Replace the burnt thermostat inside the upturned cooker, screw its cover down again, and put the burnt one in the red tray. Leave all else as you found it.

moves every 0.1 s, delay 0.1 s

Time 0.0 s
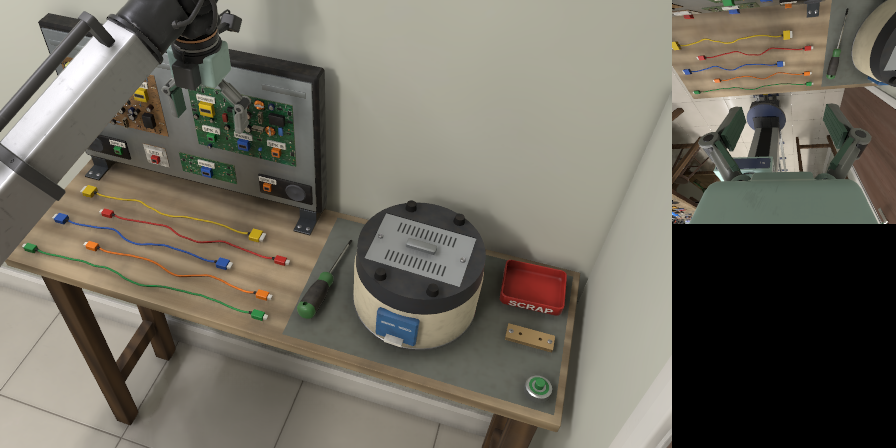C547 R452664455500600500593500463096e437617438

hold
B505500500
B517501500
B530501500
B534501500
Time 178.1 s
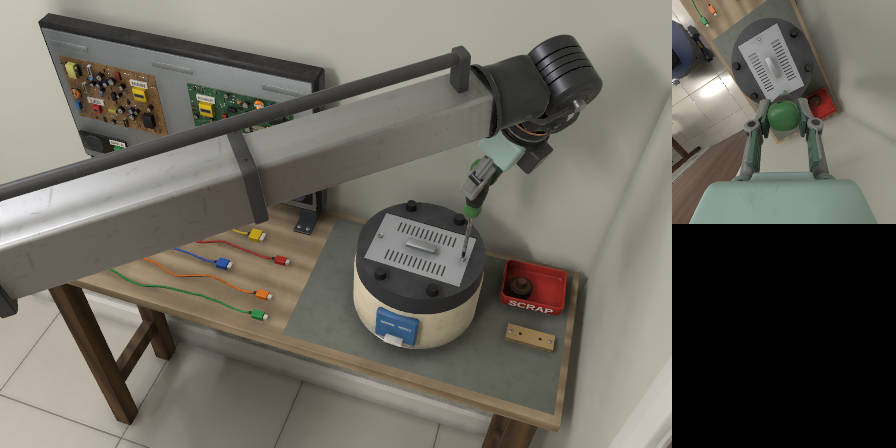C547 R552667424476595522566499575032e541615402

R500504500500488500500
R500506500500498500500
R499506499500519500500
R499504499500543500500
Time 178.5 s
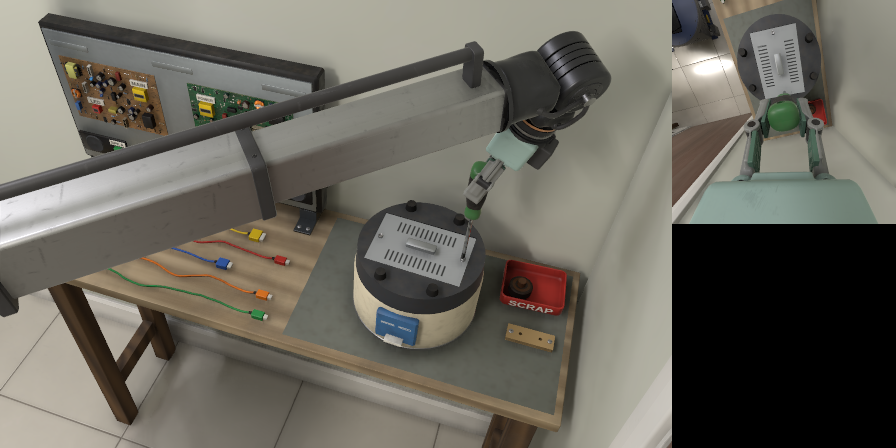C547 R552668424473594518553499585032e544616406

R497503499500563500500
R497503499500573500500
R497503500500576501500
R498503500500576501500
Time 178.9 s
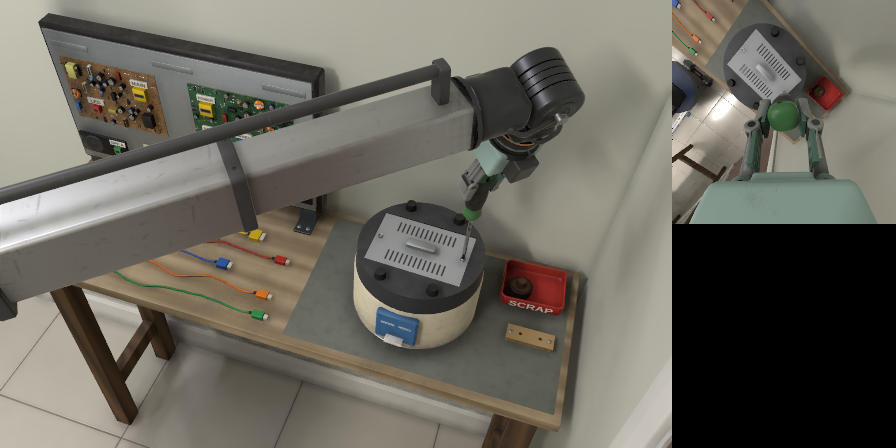C547 R551669424491595531595498532032e535617399

R498503500500575501500
R498503501500574501500
R498503501500573501500
R498503501501573501500
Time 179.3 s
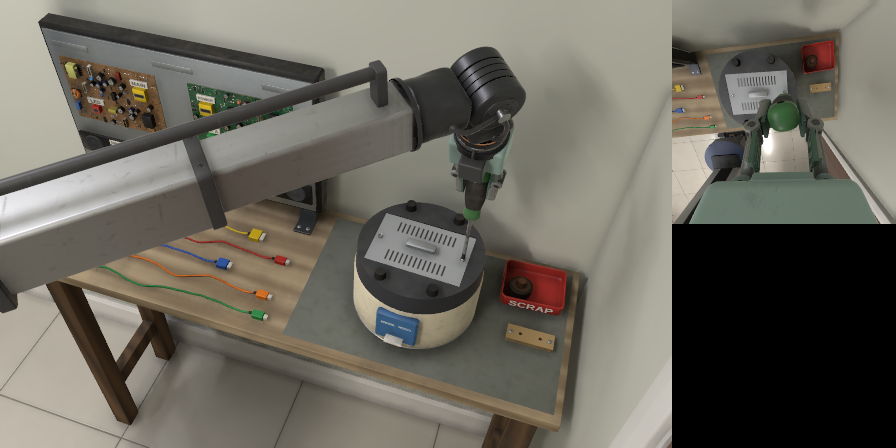C547 R551669424518594528586499450032e519617399

R499503502501573501500
R499503502501573501500
R500503503500573501500
R500503503500572501500
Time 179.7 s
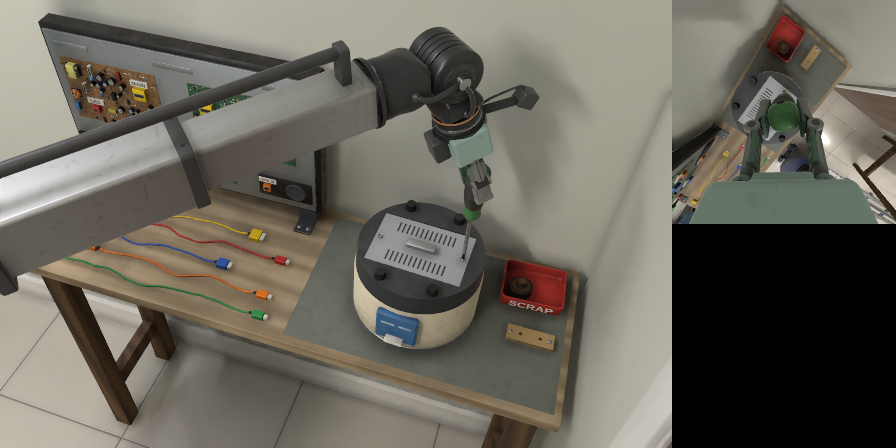C547 R550669425533594506521499402032e510617409

R501503502500573500500
R501503502500574500500
R502503501500576500500
R502503501500576500500
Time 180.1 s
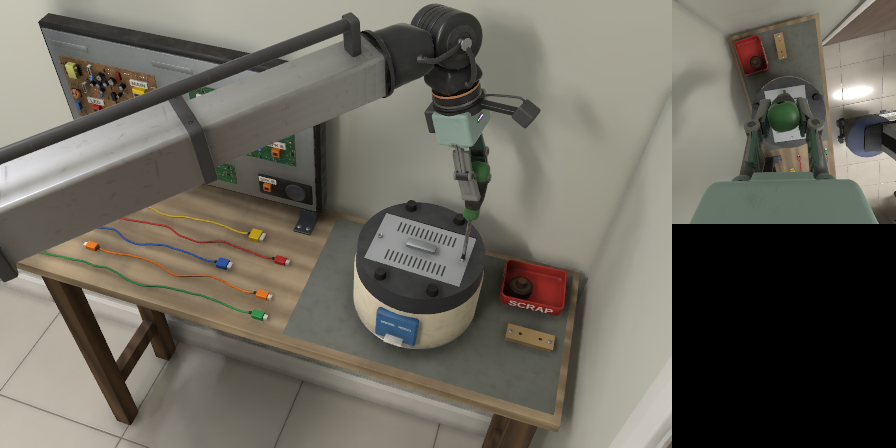C547 R550669426526594481441500419032e512617423

R502503501500576501500
R502503500500576501500
R502503500500577501500
R502503500499577501500
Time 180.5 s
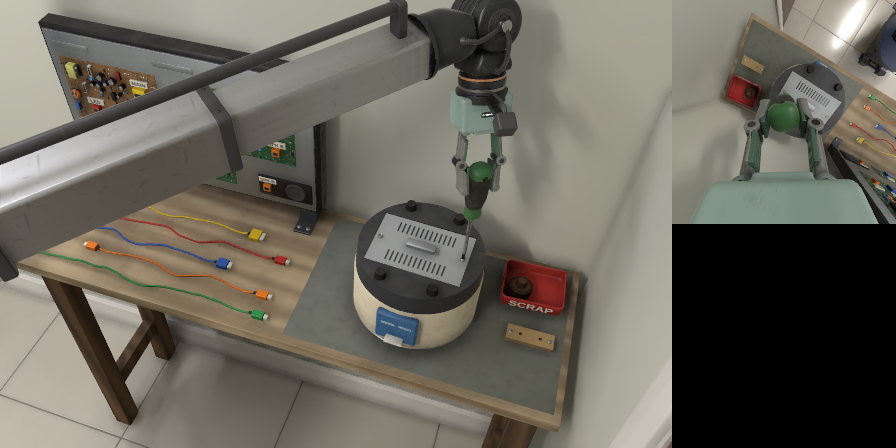C547 R551669426502595468400500493032e526617432

R502503500499565501500
R501502500499542501500
hold
hold
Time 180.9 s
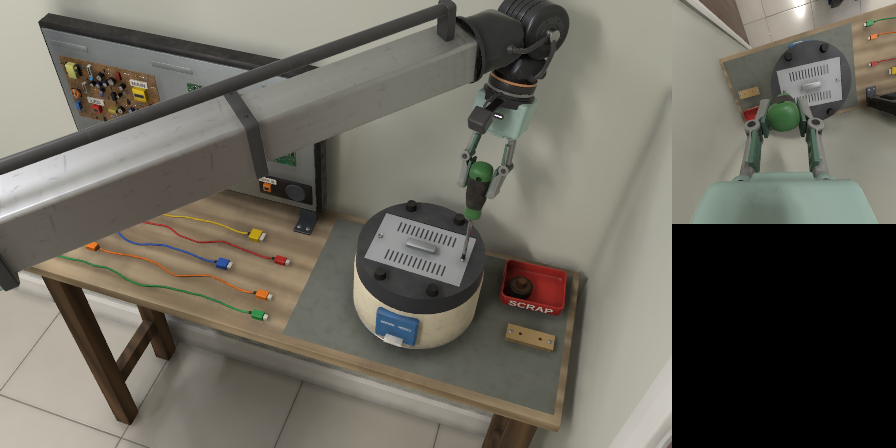C547 R552669426481595473417500556032e540617430

hold
R500502500500501501500
hold
hold
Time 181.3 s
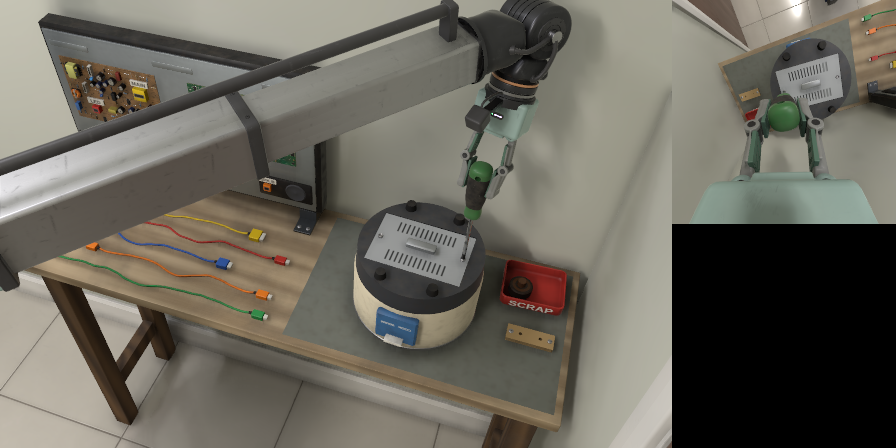C547 R552669426481595474419500559032e541617430

R499498500500496500500
R499494500500489500500
R498493500500470500500
R497494500500450500500
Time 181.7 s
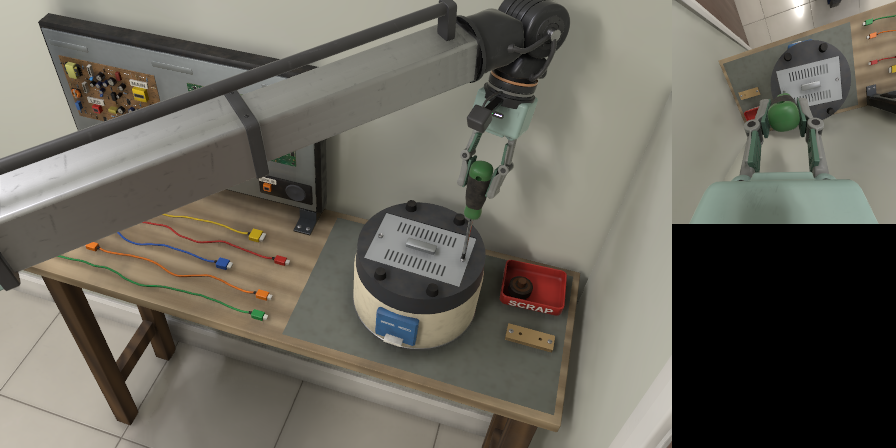C547 R552668426482595472415500553032e540616430

R497497501500435500500
R497499500499429500500
R498499499499427500500
R498499499500426500500
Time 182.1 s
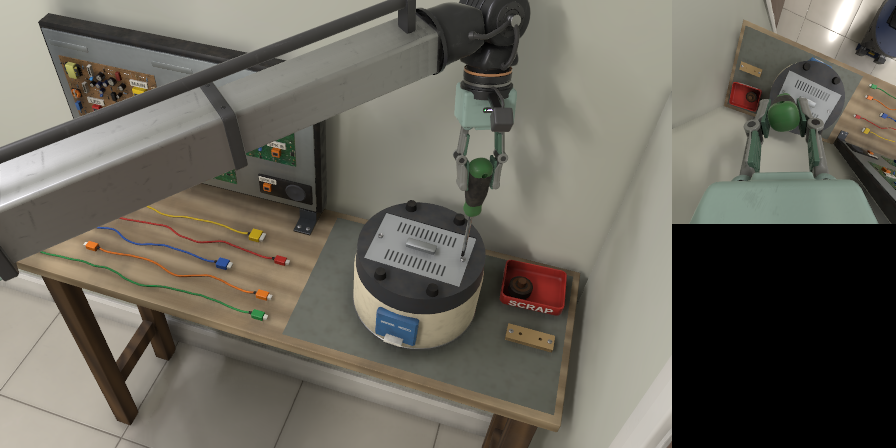C547 R551667426505595468401499484032e528615433

R498499499500426500500
R498500498500426500500
R499500498500426499500
R499500498500426499500
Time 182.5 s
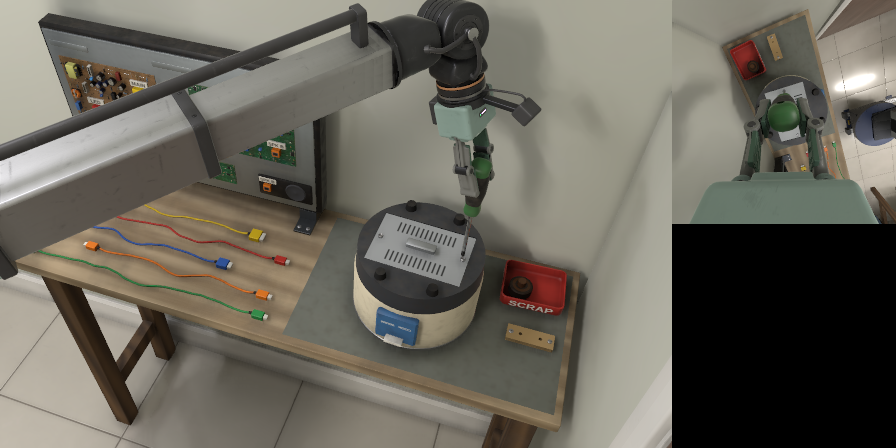C547 R550667425527595483448499415032e514615425

R500500497500427499500
R500500497500428499500
R501500498500429500500
R501499498500429500500
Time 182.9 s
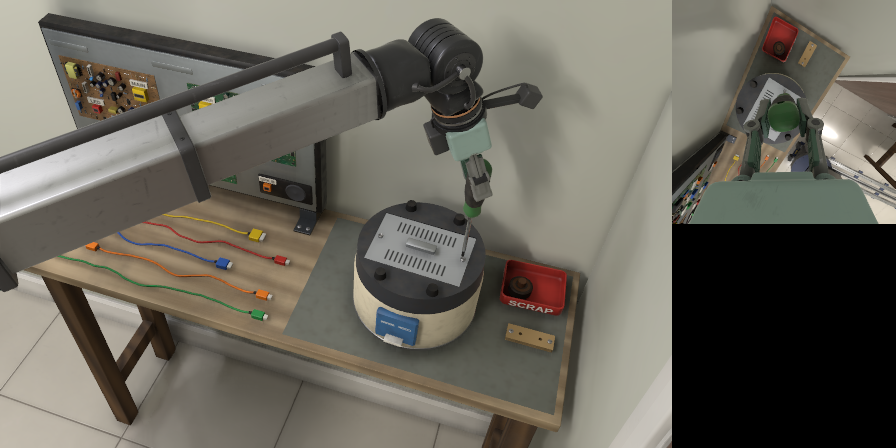C547 R550667425531594509529500404032e509615411

R502499498500429500500
R502500498500427499500
R502500499500426499500
R502500500500426499500
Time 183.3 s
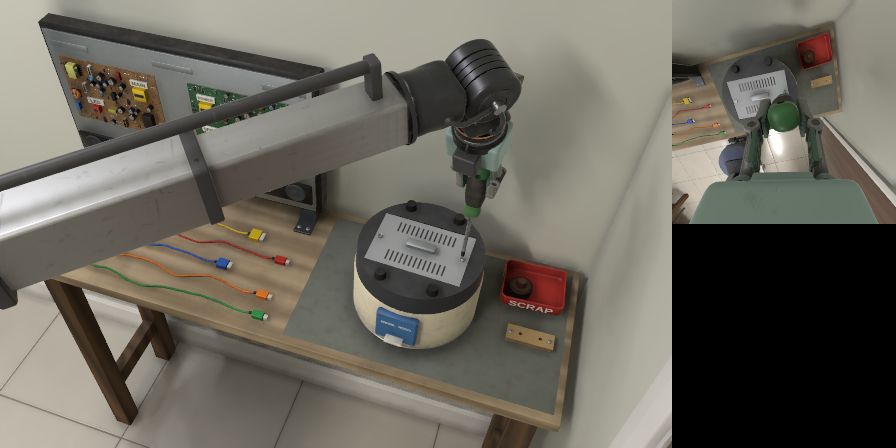C547 R551667424514595529590500456032e518615400

R503500500500426500500
R503500500500426500500
R502500501500426500500
R502500501500426500500
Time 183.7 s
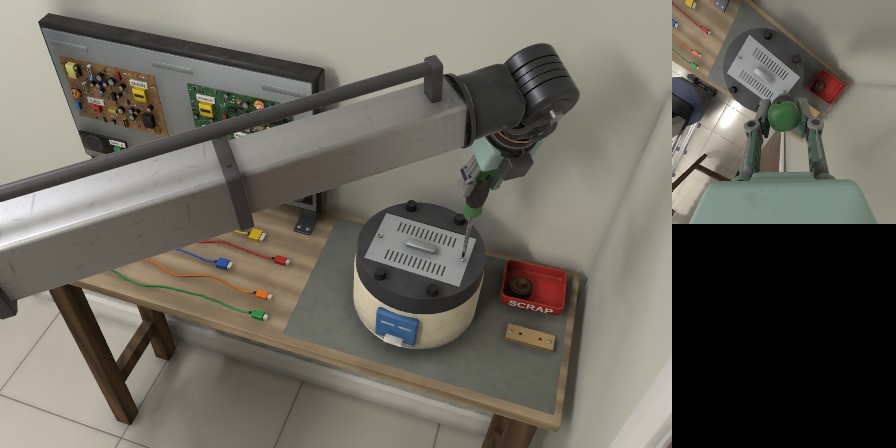C547 R552667424488595530592499539032e533615398

R502500501500443500500
R501501501501466501500
R500504500
R500506499500497500500
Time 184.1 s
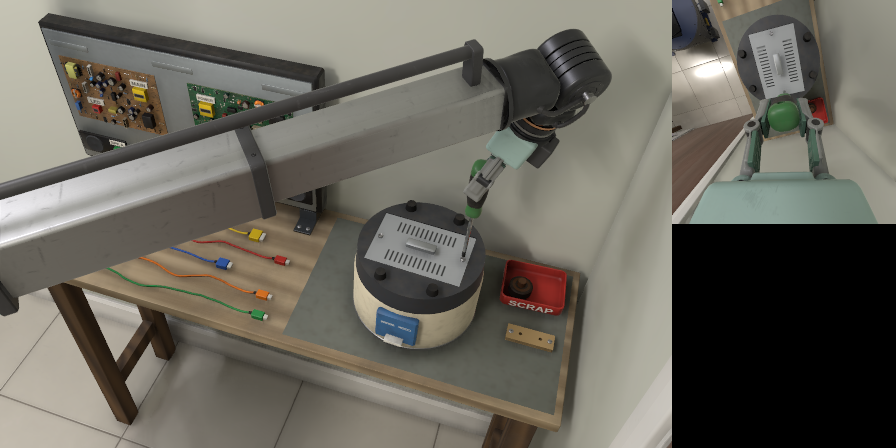C547 R552667424472594518553500585032e544615406

R500507499500517499500
R499505499500541499500
R498506499500562499500
R498506500500572500500
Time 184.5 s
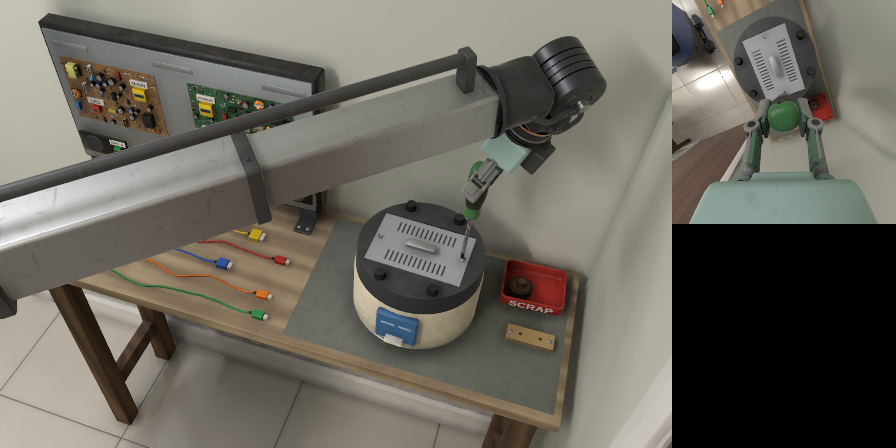C547 R552668424477594524572499570032e543616403

R498506500499575500500
R499506501500576501500
R499506501500576501500
R499506501500575501500
